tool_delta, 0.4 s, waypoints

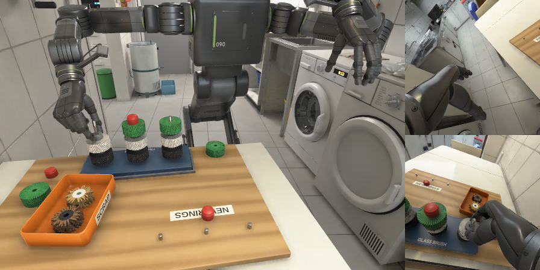R -272 298 525, 34 94 -1, -3 0 -100, 13, tips 15 26 124, 15 64 125, 6 45 63, -10 42 56, -22 42 51. L 371 162 614, 0 100 0, -20 0 98, 96, tips 15 12 123, 21 -106 124, 4 -106 125, -13 -107 122, -28 -104 102. Base. Camera 421, 0 49 87, 100 -1 0

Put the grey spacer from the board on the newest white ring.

R513503457500500500510t500492500i500511500m500499504r500500503l500499501 L500500500 B500500500
